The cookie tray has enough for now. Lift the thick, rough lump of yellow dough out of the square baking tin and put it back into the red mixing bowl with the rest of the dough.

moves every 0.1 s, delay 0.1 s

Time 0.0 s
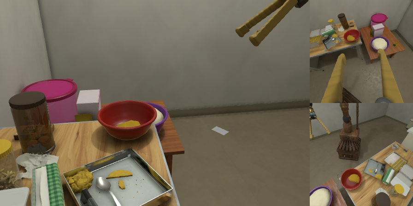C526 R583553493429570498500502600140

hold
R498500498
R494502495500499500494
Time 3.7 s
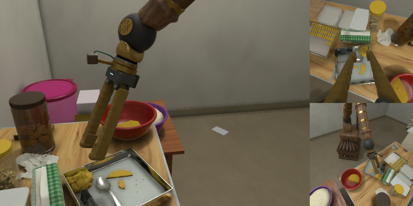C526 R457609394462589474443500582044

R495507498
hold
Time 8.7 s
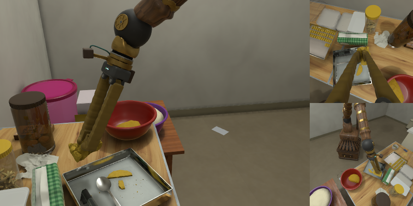C526 R454604398461588473443500582009

R502497504
R504495509
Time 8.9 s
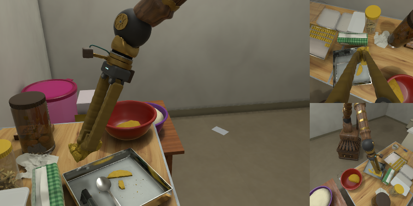C526 R454604398461588473443500582009

R507491518
R510489527
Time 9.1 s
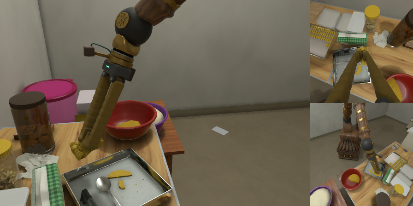C526 R455603399461588473443500582009

R513488537500501500500
R516490543500503500500
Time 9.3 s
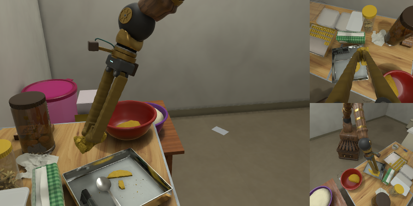C526 R458600407461588473444500583008

R517493547500505501500
R517496548500507501500
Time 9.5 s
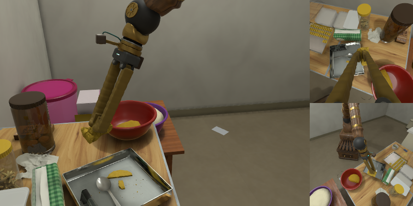C526 R462598417460588474446500584008

R518499549500507501500
R518500549500507501500
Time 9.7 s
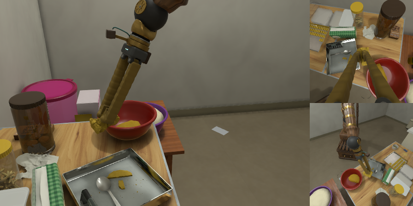C526 R464598425458587475449500586008

R517500549500507501500
R517500548500507500500
